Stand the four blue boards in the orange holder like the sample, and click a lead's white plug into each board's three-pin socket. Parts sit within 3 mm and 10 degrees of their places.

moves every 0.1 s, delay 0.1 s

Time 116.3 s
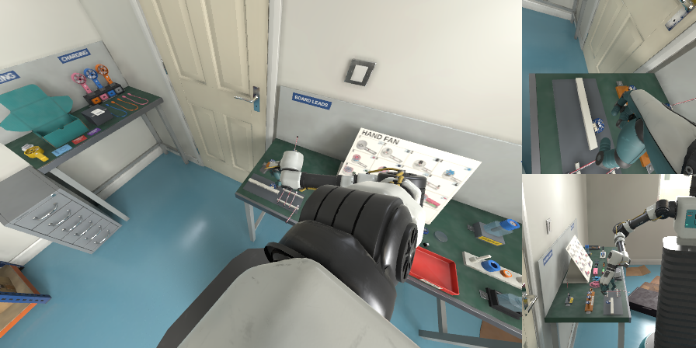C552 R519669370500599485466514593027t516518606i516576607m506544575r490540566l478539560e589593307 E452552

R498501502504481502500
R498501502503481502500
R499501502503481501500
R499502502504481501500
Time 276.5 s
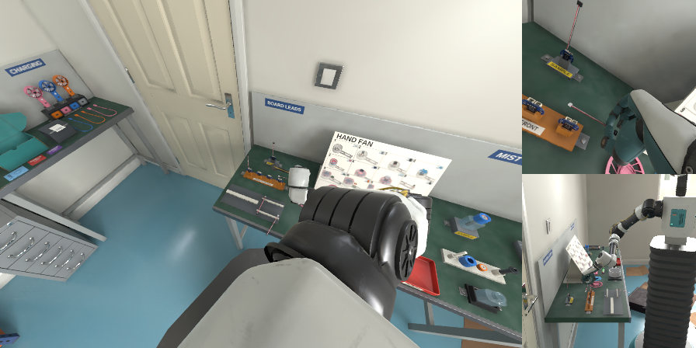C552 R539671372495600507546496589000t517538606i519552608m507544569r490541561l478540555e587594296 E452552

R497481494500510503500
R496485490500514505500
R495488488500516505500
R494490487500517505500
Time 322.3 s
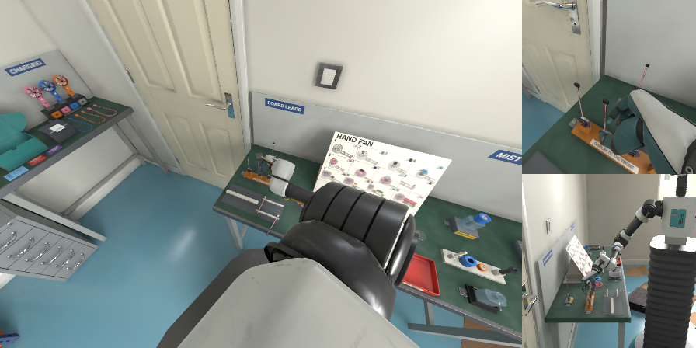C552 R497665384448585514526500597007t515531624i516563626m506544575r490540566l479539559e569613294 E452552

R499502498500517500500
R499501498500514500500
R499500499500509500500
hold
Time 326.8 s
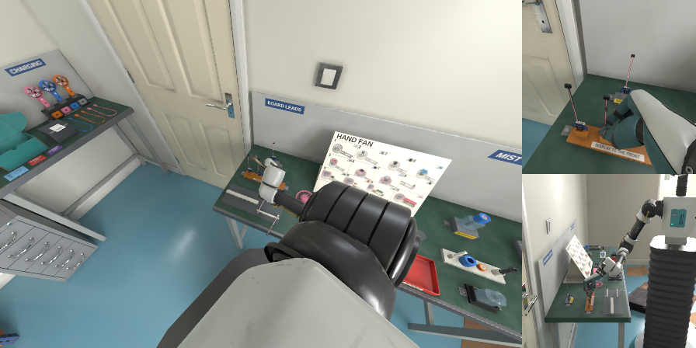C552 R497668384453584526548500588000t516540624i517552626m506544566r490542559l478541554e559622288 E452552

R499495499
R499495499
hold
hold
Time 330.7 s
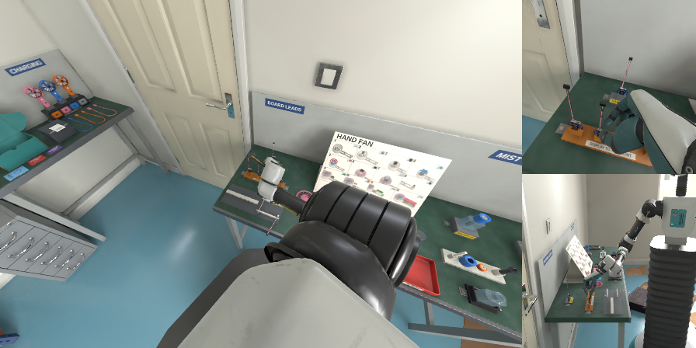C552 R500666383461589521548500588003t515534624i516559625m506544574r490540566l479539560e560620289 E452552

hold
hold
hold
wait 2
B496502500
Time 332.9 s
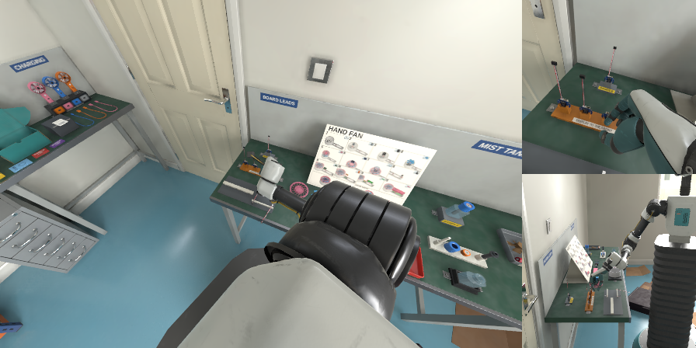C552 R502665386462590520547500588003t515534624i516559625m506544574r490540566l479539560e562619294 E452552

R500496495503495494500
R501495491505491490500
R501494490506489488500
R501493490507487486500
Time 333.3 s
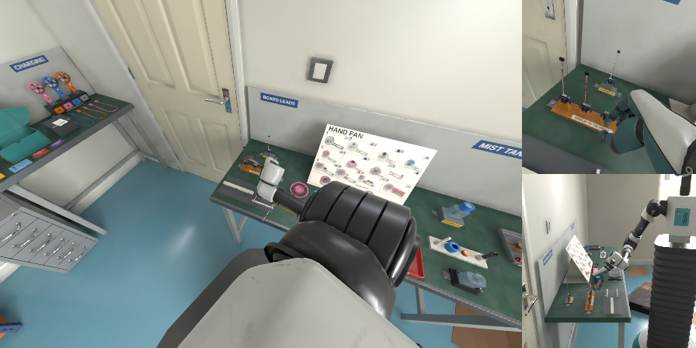C552 R503664383471593521536490593003t515534624i516559625m506544574r490540566l479539560e563620291 E452552

R501494490507487486500
R500495490507487486500
R499496490506487486500
R499497490506487486500
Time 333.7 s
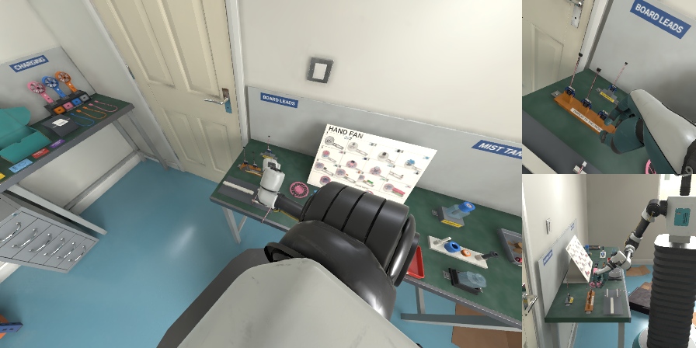C552 R504662379485595526516476596003t515534624i516559625m506544574r490540566l479539560e565620286 E452552

R499498490507488486500
R498499490507488486500
R497499490506488485500
R497499491506487485500
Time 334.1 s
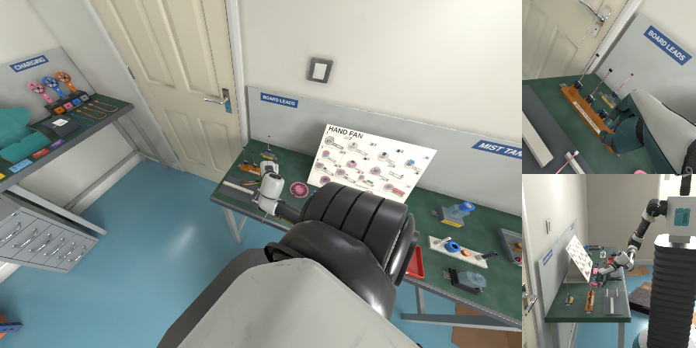C552 R504662376498595533496467594003t515534624i516559625m506544574r490540566l479539560e565621282 E452552

R497501491507487485500
R497502491507488486500
R497503491506488486500
R496503491506488486500
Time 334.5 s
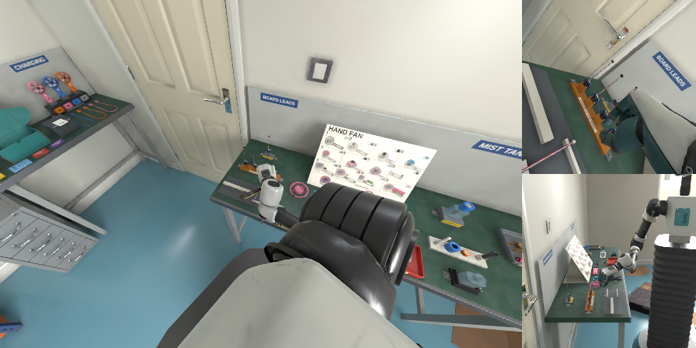C552 R504662373510590542473462589003t515534624i516559625m506544574r490540566l479539560e564622277 E452552

R495504491506488485500
R495505492506488485500
R495505492506488485500
R495506492506488485500
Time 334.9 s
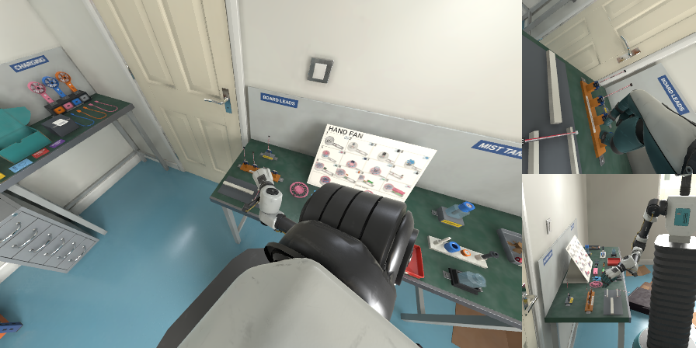C552 R503664370521583552451463579003t515534624i516559625m506544574r490540566l479539560e563623273 E452552

R494507492506488485500
R493508492506488485500
R494509493506488486500
R493509493506488485500
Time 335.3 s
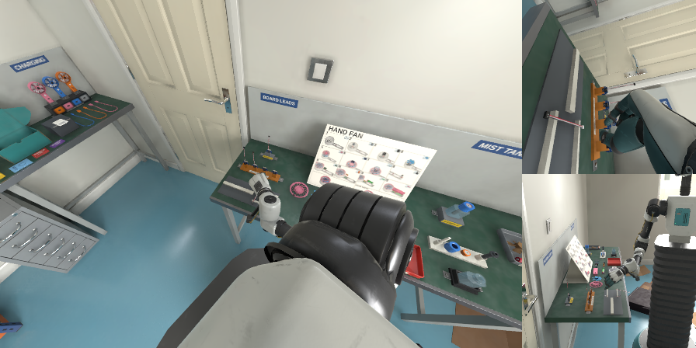C552 R501667367528571564429470564003t515534624i516559625m506544574r490540566l479539560e561624268 E452552

R493510493505488485500
R492510494505488485500
R493511494505489486500
R493512494505489486500
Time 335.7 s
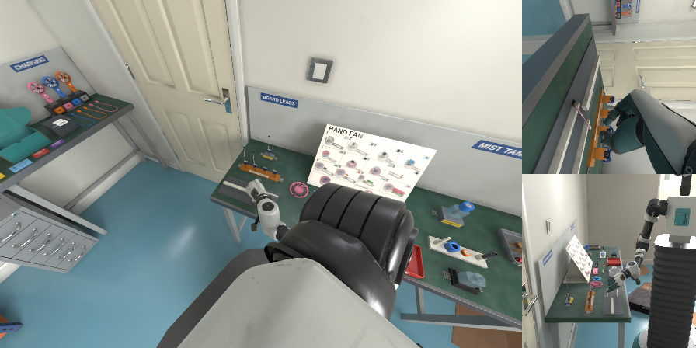C552 R499671365531561573416481551003t515534624i516559625m506544574r490540566l479539560e560625267 E452552

R494512495504491488500
R496509497503494493500
R498507499501497497500
hold
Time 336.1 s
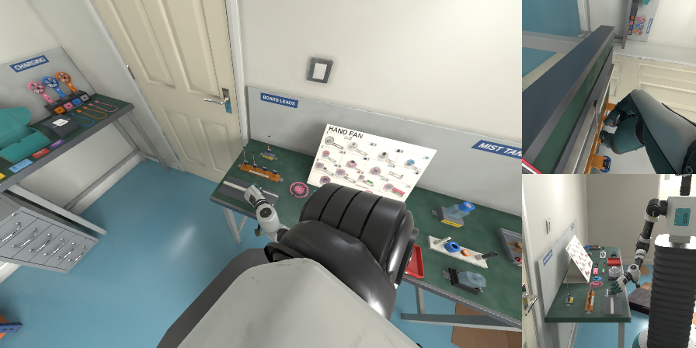C552 R497675364531553579409491541003t515534624i516559625m506544574r490540566l479539560e559625266 E452552

hold
hold
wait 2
R499500499
R499502499500499500500
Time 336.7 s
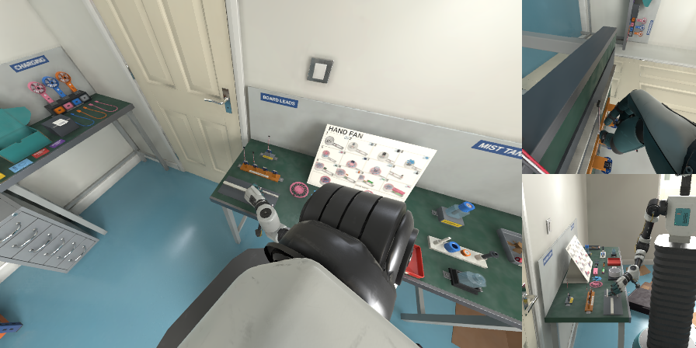C552 R497676364530553579409491541003t515534624i516559625m506544574r490540566l479539560e559625266 E452552

R499504499500497500500
R499505499500497500500
R499505499500498500500
R499503500
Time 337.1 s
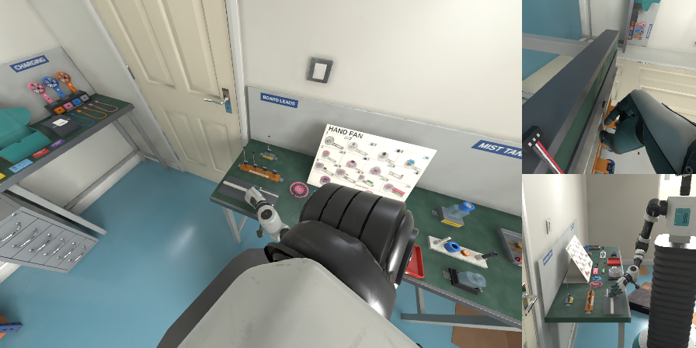C552 R497678364528553580408491538003t515534624i516559625m506544574r490540566l479539560e560625267 E452552

R499501500500499500500
R499501500
hold
hold
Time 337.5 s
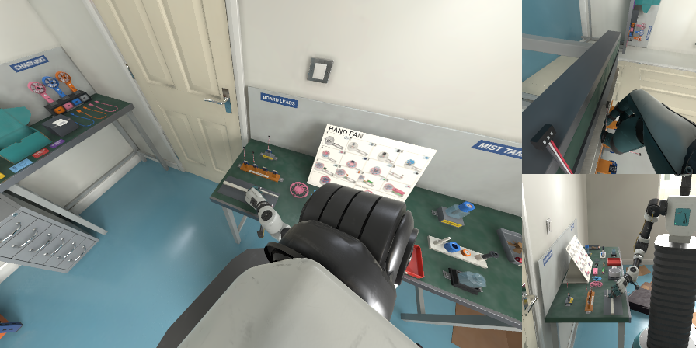C552 R497679364527553580408491537003t515534624i516559625m506544574r490540566l479539560e561624268 E452552

hold
hold
Ri500500501
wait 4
R499498499
Ri500500499
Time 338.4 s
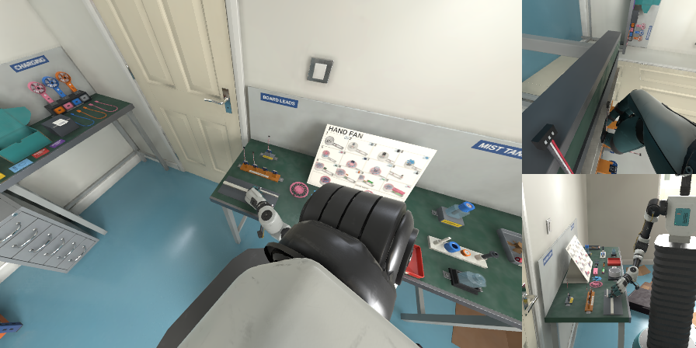C552 R497679364527553580408491537003t515534624i516559626m506544574r490540566l479539560e561624268 E452552

hold
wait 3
Rt500504500i500497500
hold
Ri501496500
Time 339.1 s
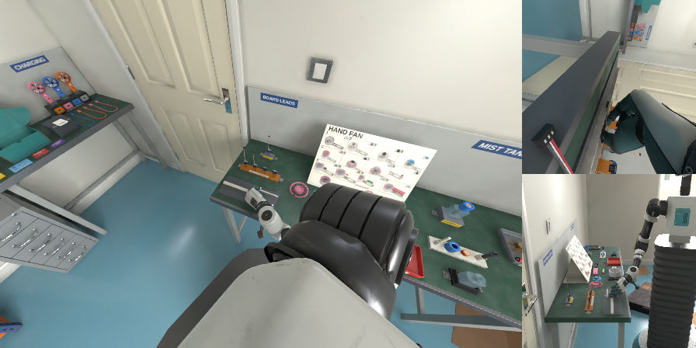C552 R497679363527553580408491537002t515535624i516558625m506544574r490540566l479539560e561624268 E452552

Rt500503500i501496500
Rt500503500
Rt500503500i500496500
Rt500501499i500499499
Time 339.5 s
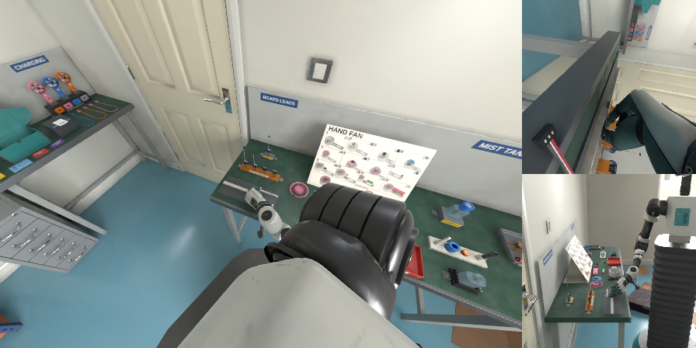C552 R497679363527553580408491537000t515538624i517555626m506544574r490540566l479539560e561624268 E452552

Rm500500499r500500499l500500499
Rm500500498r500500498l500500498
Ri500499500
Rt500501500
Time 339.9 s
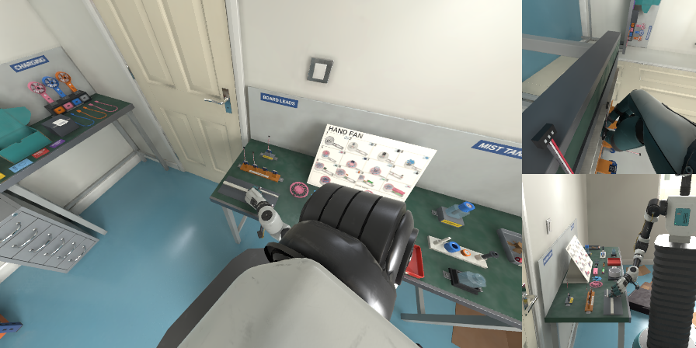C552 R497679363527553580408491537000t515538624i517555625m506544573r490540564l479539558e561624268 E452552

Ri500498500m500499499
hold
Rm500500499
Rt500502500
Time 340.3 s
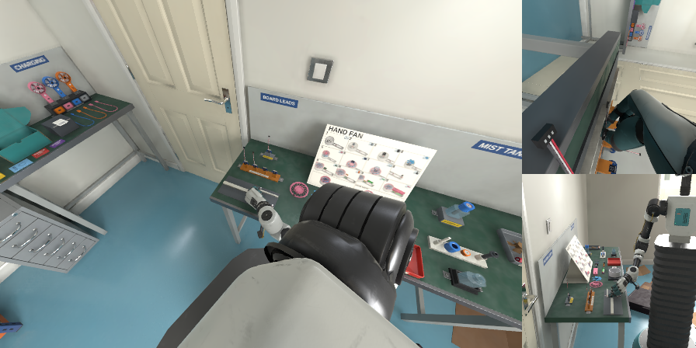C552 R497679363527553580408491537000t515538624i516554625m506543572r490540564l479539558e561624268 E452552

hold
hold
hold
R498498500t501504499i501496499r500501499l500501499
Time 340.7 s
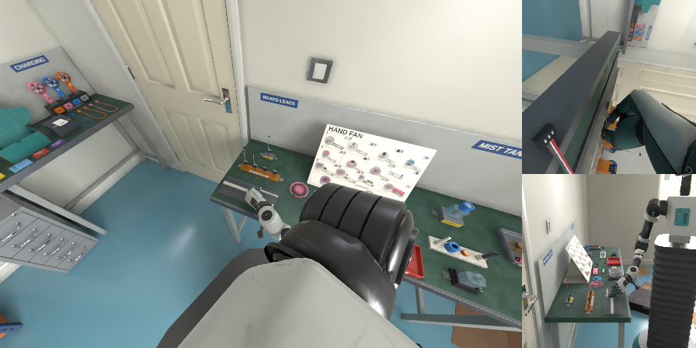C552 R497679363527553580408491537000t515538624i516554626m506544571r490540564l479539558e561624268 E452552

R498497500m500500499r500501498l500501498
R499495500t500504499m500500498
R499494499i500496499r500500498
R499494499l501500499
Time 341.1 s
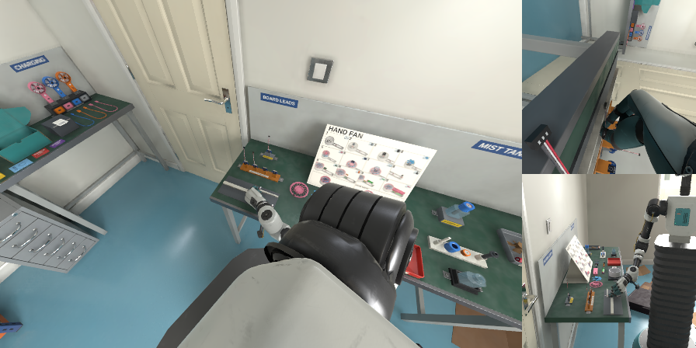C552 R497678363527553580408491537000t515539624i517554626m506544570r490541562l478540556e561624268 E452552

R499495500m500500499
R499497500
hold
hold
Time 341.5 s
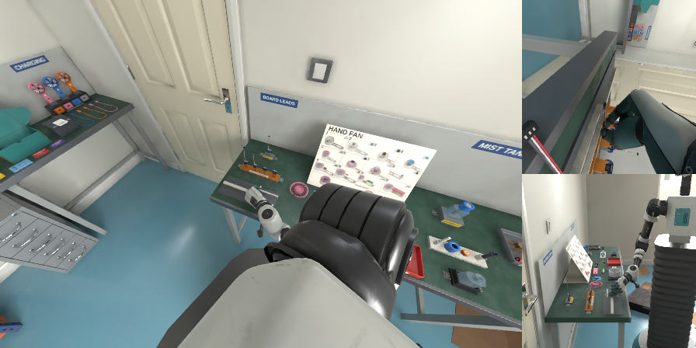C552 R497677363527553580408491537000t515539624i516553626m506544568r490541561l479540555e561624267 E452552

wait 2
R500494503497501502500
R501489507494501504500
R502484511491501506500
R502482513489501508500
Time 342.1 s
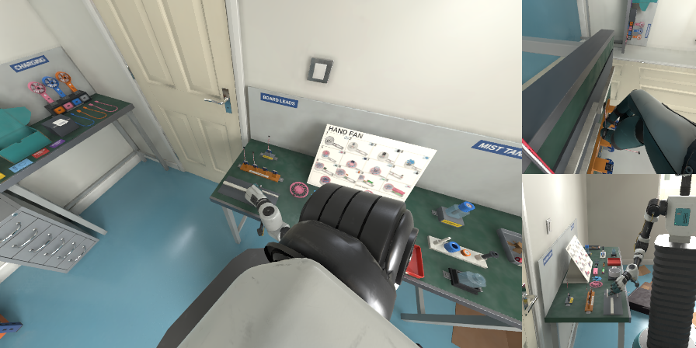C552 R497675365526557578408490538000t515539624i516553626m506544568r490541561l479540555e562624268 E452552

R502480514487501509500
R503480515485500509500
R503481516483499508500
R504482517482497507500
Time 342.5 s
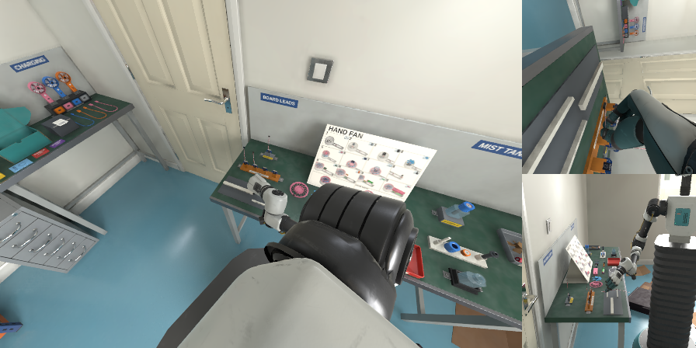C552 R499669370519572566410486541000t515539624i516553626m506544568r490541561l479540555e567621274 E452552

R503482517482496507500
R503483517482495506500
R503485518482495506500
R504487518482495505500
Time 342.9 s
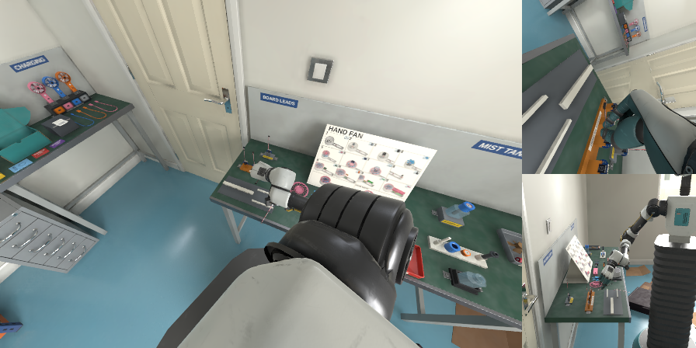C552 R500663376508588547409487539000t515539624i516553626m506544568r490541561l479540555e578609294 E452552

R504489517482496505500
R503491516482497506500
R503492516483498506500
R504494515484499506500
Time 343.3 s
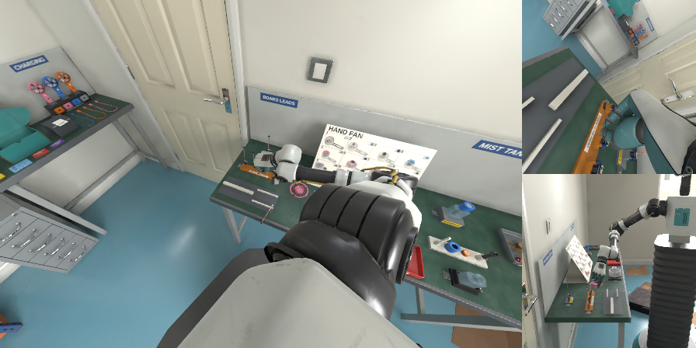C552 R501659382499597525407489536000t515539624i516553626m506544568r490541561l479540555e583591313 E452552

R504495515485500507500
R504496514484500508500
R503497514483501510500
R503498513483502511500
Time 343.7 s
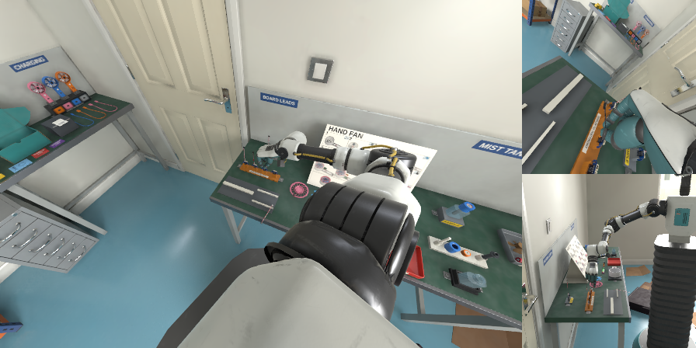C552 R503658388488599500408488538000t515539624i516553626m506544568r490541561l479540555e578584323 E452552

R503499512484502511500
R502501510487502510500
R501502508489502508500
R500504504493501505500
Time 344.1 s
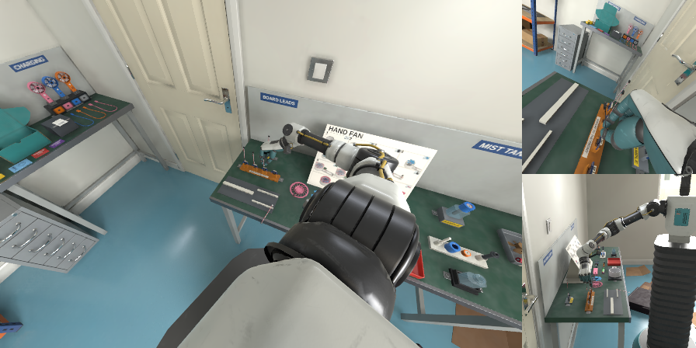C552 R504658392474595482411484542000t515539624i516553626m506544568r490541561l479540555e572589325 E452552

R500503500
hold
R500499499
hold
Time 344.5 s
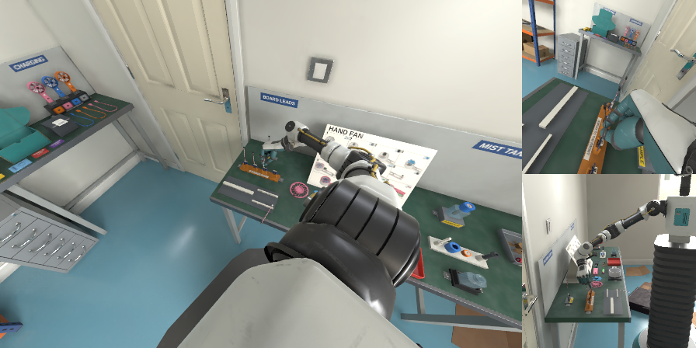C552 R504659393470592477412482544000t515539624i516553626m506544568r490541561l479540555e568592326 E452552

hold
hold
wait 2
R500498497
hold
